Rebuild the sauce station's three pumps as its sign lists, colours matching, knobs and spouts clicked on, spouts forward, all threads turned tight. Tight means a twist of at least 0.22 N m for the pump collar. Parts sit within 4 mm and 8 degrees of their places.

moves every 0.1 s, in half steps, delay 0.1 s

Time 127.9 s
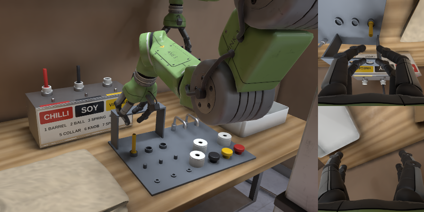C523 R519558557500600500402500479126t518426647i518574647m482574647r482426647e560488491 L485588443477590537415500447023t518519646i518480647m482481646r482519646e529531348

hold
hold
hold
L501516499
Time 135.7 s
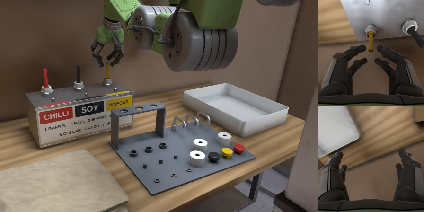C523 R519558557500600500402500479126t518426647i518574647m482574647r482426647e560488491 L456562505480590539410499456024t519520647i518480646m482482646r482518646e501518410

L504456496500502500500t500502500i500497500m500497500r500503500
L515458487497506500500t500508500i500491500m500492500r500509500
L528474472496510498500t500512500i500488500m500488500r500512500
L549492453494516497500
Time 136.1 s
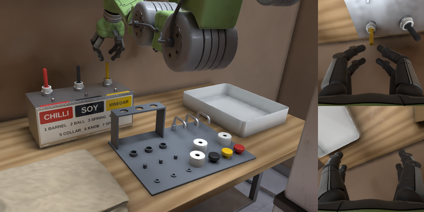C523 R519558557500600500402500479126t518426647i518574647m482574647r482426647e560488491 L457556504481590539410499457029t519522647i518478647m482478647r482522646e501516410

L564506440492522497500
L576518432489526497500m500498500
L577526430489528497500
L579532429488530495500
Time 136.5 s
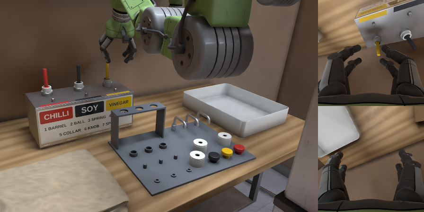C523 R519558557500600500402500479126t518426647i518574647m482574647r482426647e560488491 L469556493487592537404498471047t519532647i518469647m482468647r482532646e506519401

L577536430488532495500
L576538432486532496500
L576540432486532496500
L577542430486534499500
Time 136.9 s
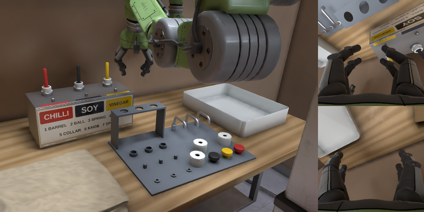C523 R519558557500600500402500479126t518426647i518574647m482574647r482426647e560488491 L485563479496595531400499492048t519532647i518468647m482468647r482532646e513523389

L577544430486534499500
L577546433486534499500
L577546433486534499500
L576548432486532502500
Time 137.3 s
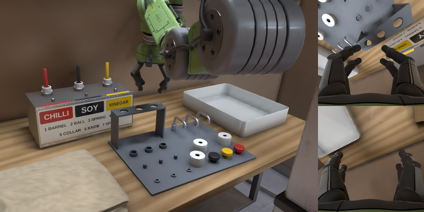C523 R519558557500600500402500479126t518426647i518574647m482574647r482426647e560488491 L501572465503598522401499516048t519532647i518468647m482468647r482532646e519525377

L574550433487532504500
L573552434487532504500
L571552433489530502500
L570552434489528502500
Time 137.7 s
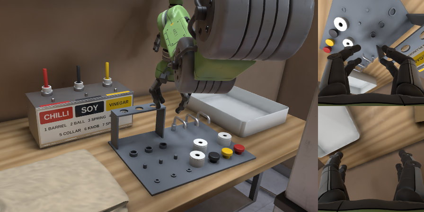C523 R519558557500600500402500479126t518426647i518574647m482574647r482426647e560488491 L514581453504599513407499536048t519532647i518468647m482468647r482532646e522528367

L568556436490528504500
L565560441490528504500
L561564445490526504500
L545558457493520504500
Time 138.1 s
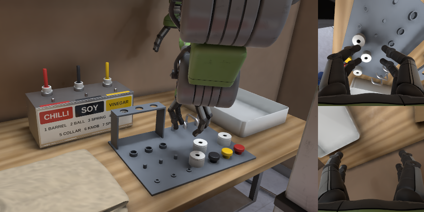C523 R519558557500600500402500479126t518426647i518574647m482574647r482426647e560488491 L530594438502600504417499556048t519532647i518468647m482468647r482532646e521530358

L528548472497514503500
L515528487
L504510496499502499500
hold
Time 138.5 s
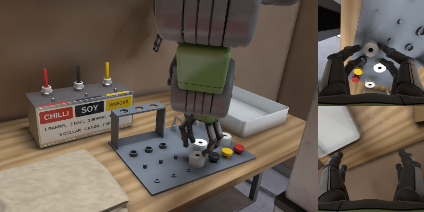C523 R519558557500600500402500479126t518426647i518574647m482574647r482426647e560488491 L537604431500600501424499565048t519532647i518468647m482468647r482532646e520533356

hold
L500512497
L499524496
L499532496e500502503
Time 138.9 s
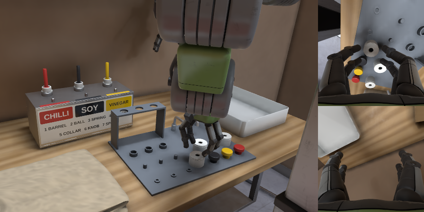C523 R519558557500600500402500479126t518426647i518574647m482574647r482426647e560488491 L537605432500600500424500565048t519532647i518468647m482468647r482532646e520533357

L500532497t500497500i500503500m500503500r500497500
L501530499t500491500i500508500m500508500r500492500
L501524499t500487500i500512500m500512500r500488500
L501512499t500492500i500508500m500508500r500492500
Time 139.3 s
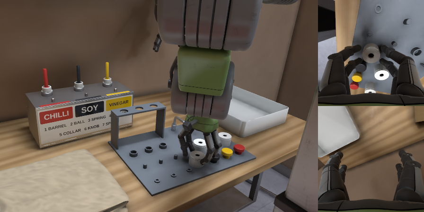C523 R519558557500600500402500479126t518426647i518574647m482574647r482426647e560488491 L537612431500600500424501565042t519529647i518471647m482471647r482529647e520534357

L500504497t500494498i500509498m500509498r500491498
Lt500487494i500520492m500520492r500481492
Lt500479491i500531486m500531486r500470486
Lt499479491i500531486m500531486r500469486
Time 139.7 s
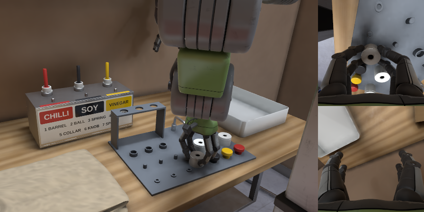C523 R519558557500600500402500479126t518426647i518574647m482574647r482426647e560488491 L537614431500600500424500565027t519521646i518478646m482477646r482523646e520535357

Li500529487r500471487
Lm500529487
hold
L501494499
L501474499501498501500
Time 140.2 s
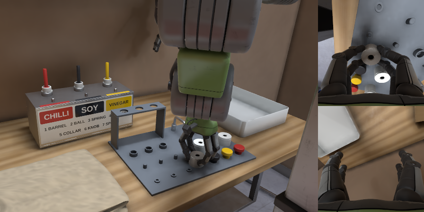C523 R519558557500600500402500479126t518426647i518574647m482574647r482426647e560488491 L537614431500600500424500565025t519520646i518479646m482479646r482522645e520535357

L497450500501496501500
L483442505501488499500
L466444510501478499500
L447446516501470499500
